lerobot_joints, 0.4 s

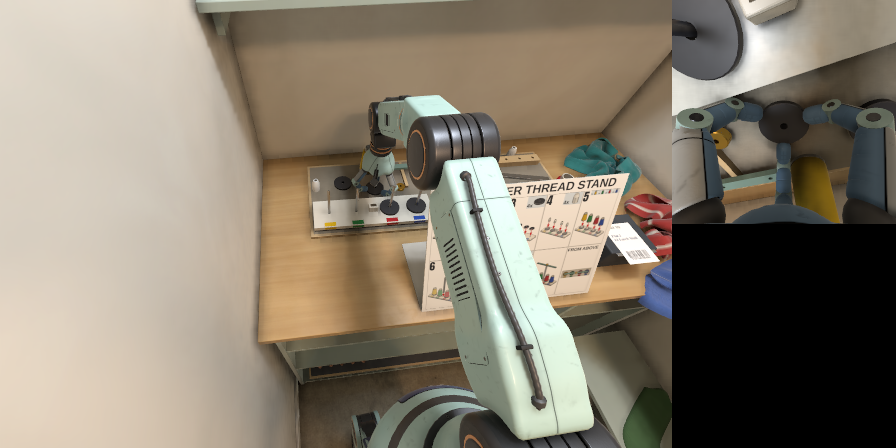R joints 0 63 55 0 58 -40, 658 3 14, -1 0 -100, 77 64 -1, 48, tips 0 -34 135, 27 15 132, -27 15 133. Torso joints 315. Base. Camera 41 201 707, 58 -7 -81, -12 -99 0
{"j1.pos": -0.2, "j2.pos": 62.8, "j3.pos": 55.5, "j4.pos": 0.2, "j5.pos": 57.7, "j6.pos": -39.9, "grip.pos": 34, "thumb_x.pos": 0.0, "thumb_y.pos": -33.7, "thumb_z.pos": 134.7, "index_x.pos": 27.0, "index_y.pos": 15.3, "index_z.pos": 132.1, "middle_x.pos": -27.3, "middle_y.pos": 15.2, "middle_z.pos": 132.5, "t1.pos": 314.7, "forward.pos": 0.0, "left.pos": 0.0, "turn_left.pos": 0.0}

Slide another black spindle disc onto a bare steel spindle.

{"j1.pos": -0.1, "j2.pos": 59.8, "j3.pos": 57.6, "j4.pos": 0.5, "j5.pos": 58.5, "j6.pos": -40.1, "grip.pos": 23, "thumb_x.pos": 0.0, "thumb_y.pos": -30.1, "thumb_z.pos": 134.0, "index_x.pos": 22.4, "index_y.pos": 12.7, "index_z.pos": 130.1, "middle_x.pos": -22.2, "middle_y.pos": 13.0, "middle_z.pos": 130.3, "t1.pos": 314.6, "forward.pos": 0.0, "left.pos": 0.0, "turn_left.pos": 0.0}
